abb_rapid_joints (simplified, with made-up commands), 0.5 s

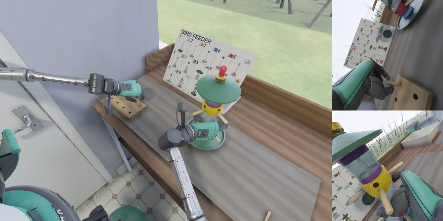R joints 40 14 -58 98 -27 -82 146, 592 -9 1075, 83 40 -39, 43 -90 0, 76, tips 15 1 125, 24 92 125, 6 92 125, -10 40 66, -21 39 60. L joints 104 81 -121 119 38 -33 27, 496 314 1018, 34 26 -90, -82 56 -15, 7, tips 15 -31 125, 15 -63 126, 6 -43 74, -10 -40 66, -21 -39 60. Torso joints 363. Base. Camera 200 -159 1538, 48 47 -74, 69 -73 -1
T_ROB_R: MoveAbsJ [40.4,14.5,-58.1,98.0,-26.9,-81.8,146.0], v10, fine, tool0;
T_ROB_R: g_MoveTo 76.4;
T_ROB_R: Set_thumb [15.3,1.0,124.5];
T_ROB_R: Set_index [23.7,92.5,125.2];
T_ROB_R: Set_middle [6.2,92.4,125.2];
T_ROB_R: Set_ring [-9.8,40.5,65.7];
T_ROB_R: Set_little [-20.9,39.1,59.6];
T_ROB_L: MoveAbsJ [103.5,81.1,-120.9,119.1,38.4,-33.4,26.9], v10, fine, tool0;
T_ROB_L: g_MoveTo 7.4;
T_ROB_L: Set_thumb [15.2,-30.8,124.7];
T_ROB_L: Set_index [15.4,-63.1,125.7];
T_ROB_L: Set_middle [6.2,-43.4,74.1];
T_ROB_L: Set_ring [-9.7,-40.3,66.0];
T_ROB_L: Set_little [-21.1,-38.8,59.5];
Set_torso [363.4];
Set_base [0.0,0.0,0.0];

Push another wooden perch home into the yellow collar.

T_ROB_R: MoveAbsJ [40.5,14.3,-58.2,97.8,-26.8,-81.6,146.0], v10, fine, tool0;
T_ROB_R: g_MoveTo 76.0;
T_ROB_R: Set_thumb [15.4,1.1,124.5];
T_ROB_R: Set_index [23.8,91.8,125.3];
T_ROB_R: Set_middle [6.2,92.2,125.2];
T_ROB_R: Set_ring [-10.6,39.6,65.8];
T_ROB_R: Set_little [-20.7,39.0,59.6];
T_ROB_L: MoveAbsJ [101.1,80.7,-121.3,117.6,35.7,-31.0,29.1], v40, fine, tool0;
T_ROB_L: g_MoveTo 7.5;
T_ROB_L: Set_thumb [15.0,-30.6,124.7];
T_ROB_L: Set_index [15.2,-62.9,125.7];
T_ROB_L: Set_middle [5.8,-43.3,73.6];
T_ROB_L: Set_little [-20.8,-38.7,59.6];
Set_base [0.1,0.0,0.0];
